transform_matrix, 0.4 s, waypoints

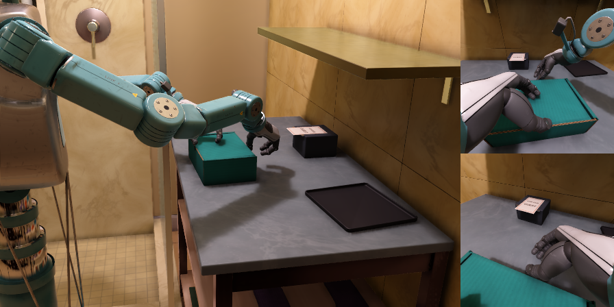R 674 -160 61, -1 59 -80, 96 -23 -18, 24, tips 15 27 124, 21 66 125, 4 66 125. L 531 -107 95, -4 -66 -75, -100 3 2, 57, tips 14 -12 124, 21 -84 125, 5 -85 125. Base. Camera -25 -1290 526, 45 83 -34, 88 -47 1
right matrix: 0.289 0.957 -0.008 0.674 0.771 -0.228 0.595 -0.160 0.567 -0.178 -0.804 0.061; gripper: 0.024; thumb: 0.015 0.027 0.124; index: 0.021 0.066 0.125; middle: 0.004 0.066 0.125
left matrix: -0.005 -0.999 -0.037 0.531 -0.749 0.028 -0.662 -0.107 0.663 0.024 -0.748 0.095; gripper: 0.057; thumb: 0.014 -0.012 0.124; index: 0.021 -0.084 0.125; middle: 0.005 -0.085 0.125
base: 0.000 0.000 0.000

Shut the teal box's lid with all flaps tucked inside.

right matrix: 0.288 0.958 -0.006 0.675 0.771 -0.228 0.595 -0.160 0.568 -0.176 -0.804 0.062; gripper: 0.027; thumb: 0.014 0.025 0.124; index: 0.021 0.067 0.125
left matrix: 0.022 -0.998 -0.067 0.529 -0.753 0.027 -0.657 -0.107 0.657 0.065 -0.751 0.092; gripper: 0.058; thumb: 0.015 -0.009 0.124; middle: 0.002 -0.080 0.126
